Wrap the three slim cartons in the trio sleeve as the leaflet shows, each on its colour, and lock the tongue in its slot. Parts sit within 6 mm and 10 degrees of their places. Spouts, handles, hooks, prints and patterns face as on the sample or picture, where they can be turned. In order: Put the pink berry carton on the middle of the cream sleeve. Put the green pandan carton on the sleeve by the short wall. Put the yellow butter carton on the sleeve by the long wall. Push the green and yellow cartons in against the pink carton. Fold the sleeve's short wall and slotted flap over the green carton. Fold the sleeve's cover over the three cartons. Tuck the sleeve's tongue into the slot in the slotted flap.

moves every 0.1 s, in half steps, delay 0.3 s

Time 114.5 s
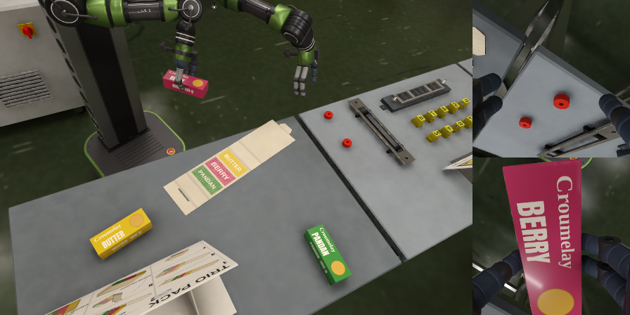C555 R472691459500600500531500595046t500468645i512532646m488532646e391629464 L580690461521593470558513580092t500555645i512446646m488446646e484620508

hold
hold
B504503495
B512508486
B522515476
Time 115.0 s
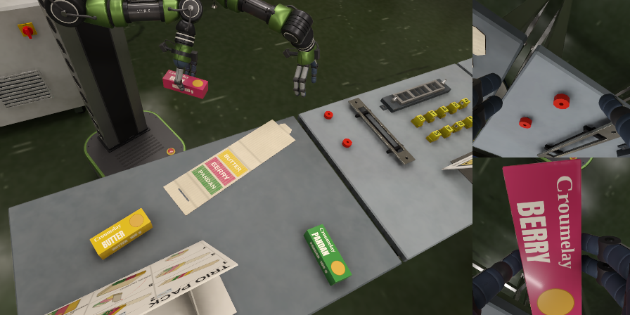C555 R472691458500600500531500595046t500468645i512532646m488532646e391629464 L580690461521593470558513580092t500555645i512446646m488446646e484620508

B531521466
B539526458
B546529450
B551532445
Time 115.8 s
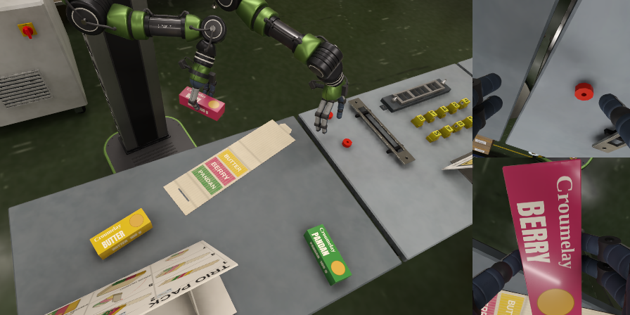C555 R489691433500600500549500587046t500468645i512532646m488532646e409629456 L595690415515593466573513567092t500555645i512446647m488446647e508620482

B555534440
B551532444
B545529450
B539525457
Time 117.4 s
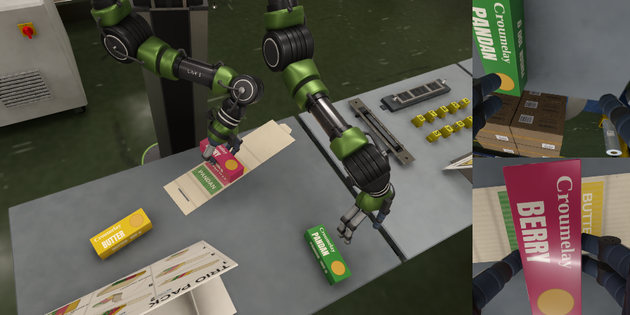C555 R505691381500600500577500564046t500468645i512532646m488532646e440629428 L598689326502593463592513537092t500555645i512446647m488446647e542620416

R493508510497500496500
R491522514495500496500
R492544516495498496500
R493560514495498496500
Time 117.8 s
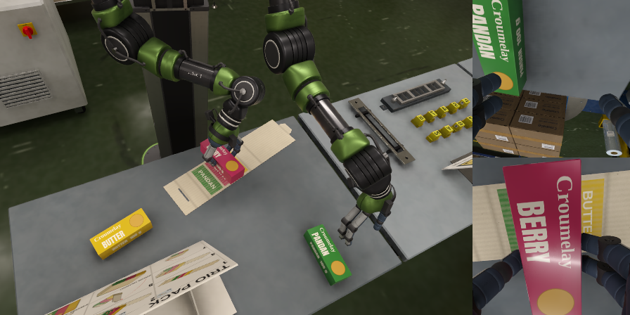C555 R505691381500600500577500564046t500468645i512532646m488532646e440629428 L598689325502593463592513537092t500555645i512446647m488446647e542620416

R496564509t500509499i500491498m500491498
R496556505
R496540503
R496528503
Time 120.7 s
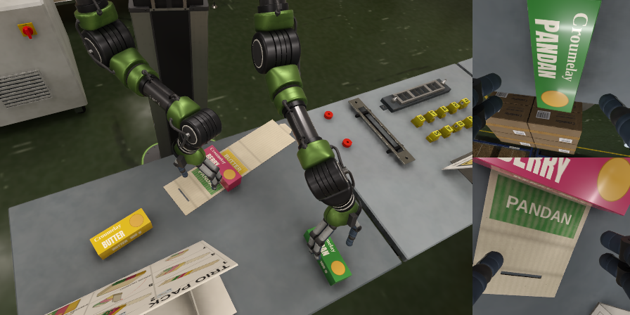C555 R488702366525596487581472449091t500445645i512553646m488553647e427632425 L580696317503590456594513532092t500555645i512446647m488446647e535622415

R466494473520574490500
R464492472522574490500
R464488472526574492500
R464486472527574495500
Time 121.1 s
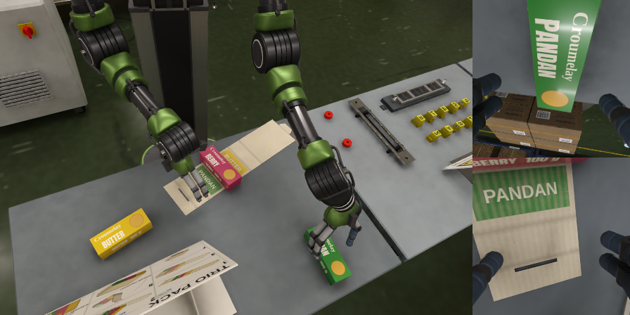C555 R484703362526595485553473420091t500445645i512553646m488553647e425632423 L580696317503590456594513532092t500555645i512446647m488446647e535622416

R462484473527574495500
R462484473528572497500
R462482473528572497500
R462482473527572499500
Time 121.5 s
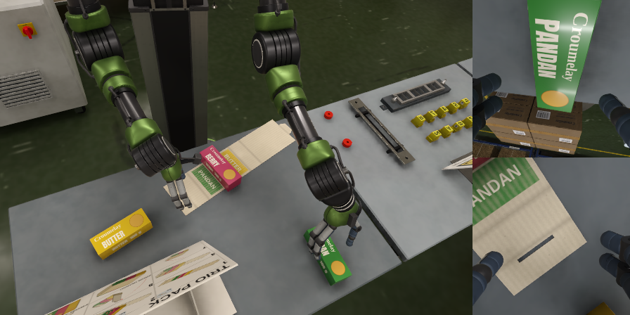C555 R477701356524596488507486401091t500445645i512553646m488553647e422632420 L580696317503590456594513532092t500555645i512446647m488446647e535622416

R460482472526574501500
R461484471526574501500
R461486471525574503500
R461488471525574503500
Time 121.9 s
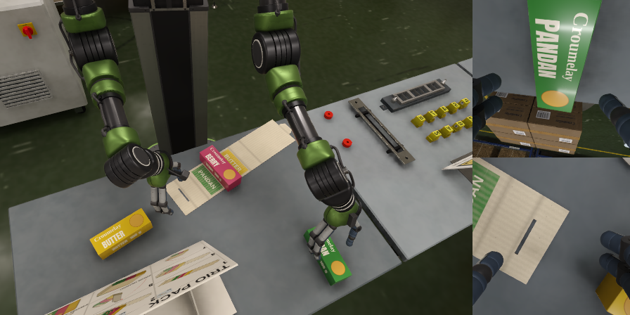C555 R471699352522597494469501405091t500445645i512553646m488553647e421632418 L579696317503590456594513532092t500555645i512446647m488446647e535622416

R458490472525574503500
R458492472525574503500
R459494470524574505500
R459496470522574506500
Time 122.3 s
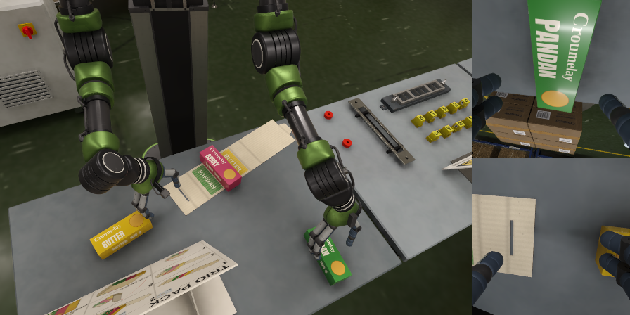C555 R464696346519598500428514432091t500445645i512553646m488553647e417632417 L579696317503590456594513532092t500555645i512446647m488446647e535622416

R459496470522574506500
R459498470522574506500
R461498471522574506500
R459500470521574508500
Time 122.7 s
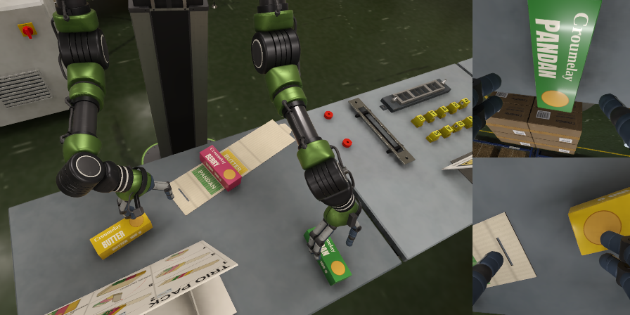C555 R458695342518598506408519466091t500445645i512553646m488553647e415632417 L579696317503590456594513532092t500555645i512446647m488446647e535622416

R461500471519574507500
R462502469518574508500
R462502469518574508500
R462502469518572508500
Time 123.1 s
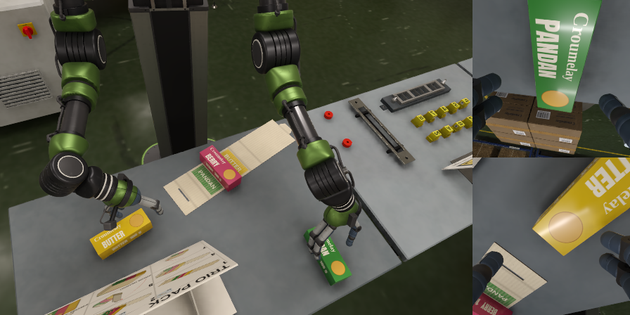C555 R450695336518598512403516517091t500445645i512553646m488553647e413632418 L579696317503590456594513532092t500555645i512446647m488446647e535622416

R464502472516566508500
R469500477514558507500
R475500482511546505500
R484500488507532503500
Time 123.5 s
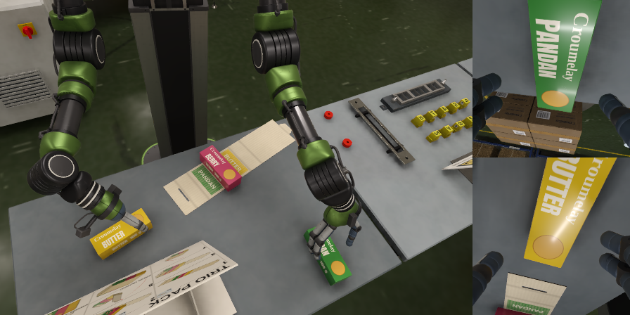C555 R444696330519597515419508558091t500445645i512553646m488553647e412632418 L579696317503590456594513532092t500555645i512446647m488446647e535622416

R492500494
R496500498502506501500
hold
hold
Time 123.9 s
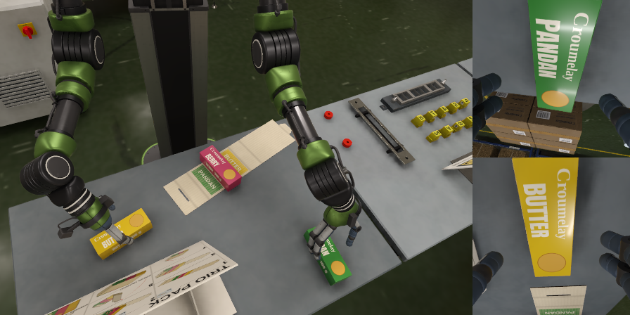C555 R440696327521597516435501576091t500445645i512553646m488553647e412632418 L579696317503590456594513532092t500555645i512446647m488446647e535622416

hold
hold
hold
R500498504
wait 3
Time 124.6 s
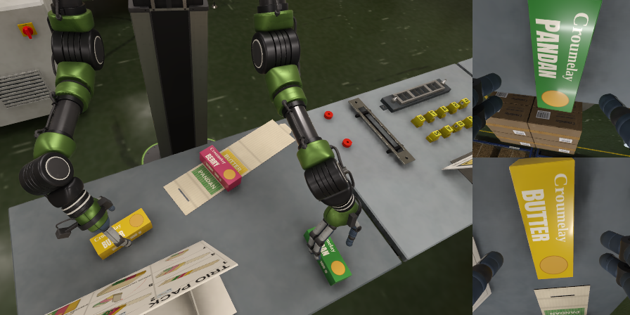C555 R439696327521596516437500578091t500445645i512553646m488553647e412632418 L579696317503590456594513532092t500555645i512446647m488446647e535622416

R501504503t500504500i500495500m500496500 L499504502t500496500i500504500m500504500
R502510501499500502500t500512500i500487500m500488500 L501510503501502498500t500488500i500512500m500512500
R502524501t500512500m500488500 L500524504t500488500i500512500m500512500
R500534500t500512500i500488500m500488500 L500536504t500488500i500512500m500512500
R499544502t500512500i500488500m500488500 L500546504t500488500i500512500m500512500
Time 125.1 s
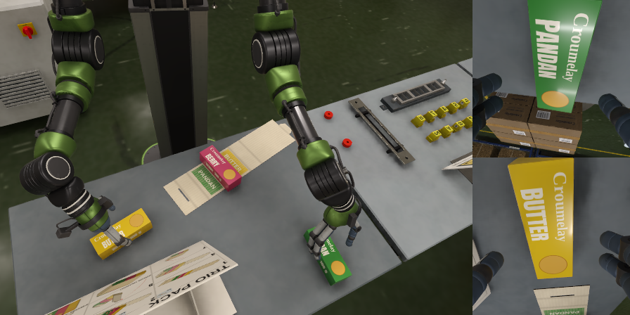C555 R440697327521596516437500578088t500447645i512552646m488552647e412632418 L579696317503590456594513532089t500553645i512447647m488447647e535622416

R499548502t500512500i500488500m500488500 L500548504t500488500i500512500m500512500
R499540502t500512500i500488500m500488500 L498542504t500488500i500512500m500512500
R500530500t500502500i500499500m500499500 L499530502t500499500i500501500m500501500
Rt500504499i500497499m500497499 L498518504t500497499i500502499m500502499
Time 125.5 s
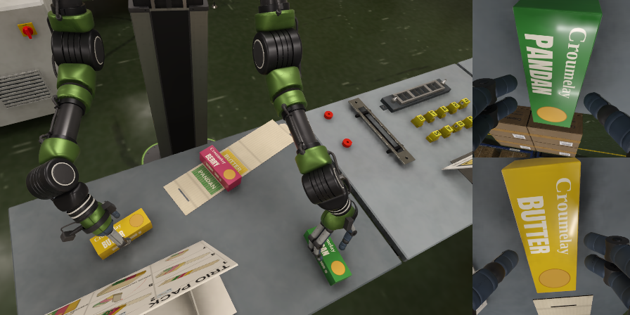C555 R440703327520597516437500578058t500462646i512536646m488537647e412632417 L580703317503590456594512531059t500538646i512462647m488462647e535621414

Rt500508498i500493499m500494499 Lt500493498i500505499m500505499
R501504503502500501500t500510497i500491498m500492498 Lt500489498i500508499m500508499
Rt500509498
Rt500510498i500490498m500491498 Lt500490498i500509499m500509499
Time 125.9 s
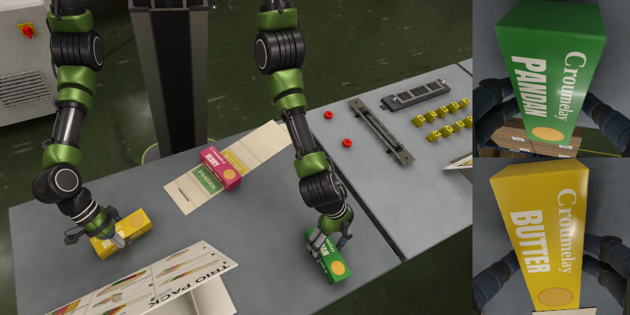C555 R440707327520597516437500578049t500467645i512533646m488533646e412631415 L580708317503590456594512532050t500533645i512467646m488467646e536619411

R499500502m500491499 Lt500490498
R499490502i500491499 L499494502
R499478502 L499484502
R501454503 L499464502
R500436504498498499500 L496442503
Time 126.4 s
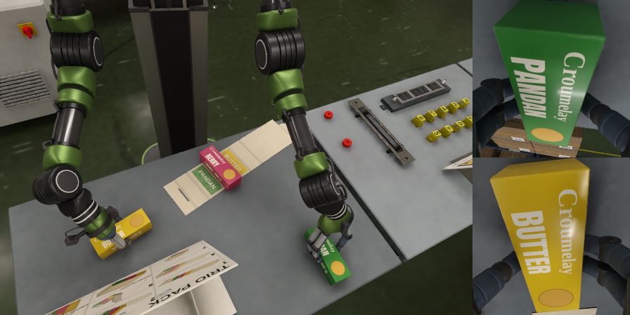C555 R440707327520597517437499578046t500468645i512531646m488532646e413631415 L580708317503590456594512531047t500532645i512468646m488468646e536619410

R498426508496490498500 L484428506
R496430514492478498500 L467424509
R494448522486462496500 L437436517498500499500
R494468528483448494500 L410450526
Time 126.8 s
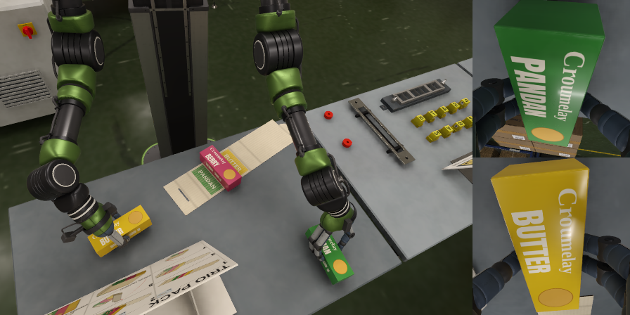C555 R440700327520597516437500577046t500468645i512531646m488531646e412632417 L579702317503590456594512532047t500532645i512468646m488468646e536621413

R494484532479438492500 L382468540496502498500
R492494536477432492500 L365476547
R490500540475428493500 L356482554496502500500
R491502542472428494500 L353482555496502500500
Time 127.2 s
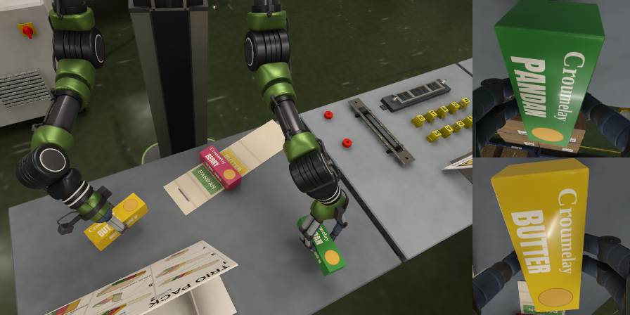C555 R439692331518598512418508557046t500468645i512531646m488531646e412633421 L566691321504590456594512531047t500532645i512468646m488468646e528627424

R491504542471428495500 L354482557496502500500
R491504542469428496500 L355484556495504497500
R491504542470428499500 L356486554
R493504543469428501500 L354488548496504498500
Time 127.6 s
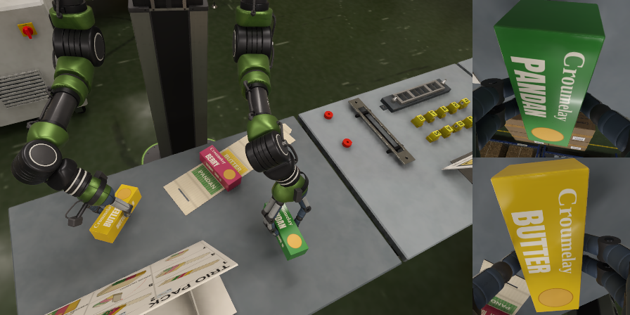C555 R438692337518598504403517516046t500468645i512531646m488531646e411633424 L541688330504588453595512530047t500532645i512468646m488468646e520632437

R492506545468428503500 L353490541
R490506544467430504500 L352496532497504501500
R490508546466430506500 L351502521
R490506546465430508500 L351508507501504503500
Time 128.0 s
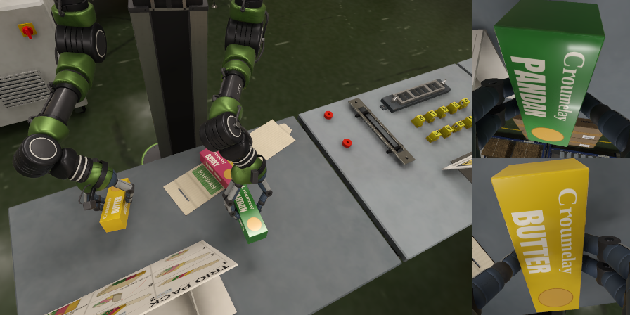C555 R436693343518598495404517477046t500468645i512531646m488531646e411634428 L520686338504587451595511528047t500532645i512468646m488468646e517634444

R490506546464430510500 L349512491
R488506545465430513500 L351518479505502503500
R488506545467430513500 L360522470505502503500
R487504547468432516500 L372520467507500503500
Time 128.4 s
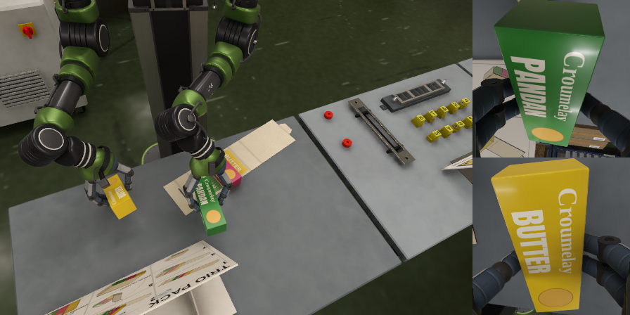C555 R434695351520596481425502434046t500468645i512531646m488531646e411635436 L491687340503587451596511527047t500532645i512468646m488468646e510632441

R488502545469432519500 L395516470507498503500
R490500546470432521500 L419508475507498503500
R488498545472430522500 L451502486
R489496543476430524500
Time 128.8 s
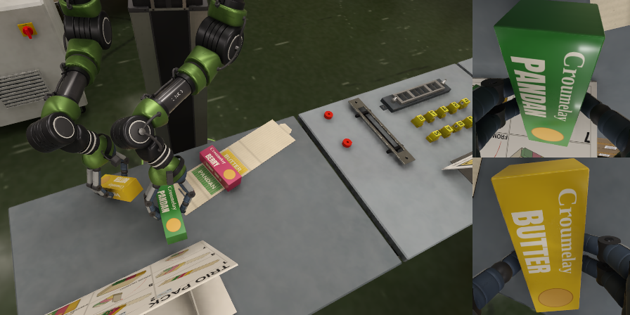C555 R432696358521593471458482411046t500468645i512531646m488531646e411635446 L468691335503589454596511527047t500532645i512468646m488468646e497626427

R489494541477430525500 L496498500501500503500
R490492540481430526500
R491490538482428529500
R493490534486428531500
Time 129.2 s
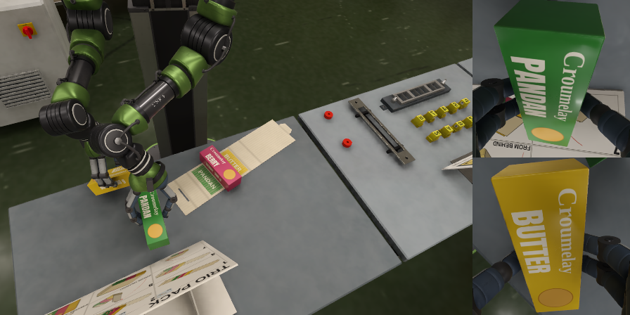C555 R430696364522591466494466406046t500468645i512531646m488531646e410634452 L462692333502590456595511528047t500532645i512468646m488468646e493622422

R495490531487428532500 L501498503
R496490531490428531500
R498490528490428531500
R500490529492428532500
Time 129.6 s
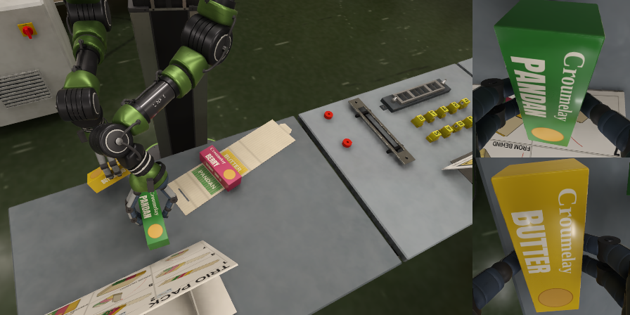C555 R428695370521592466539460417046t500468645i512531646m488531646e408633459 L462692333502590456595512528047t500532645i512468646m488468646e493622422

R501490527492426532500
R501490527494426532500
R501492527494426532500
R501492527495426531500
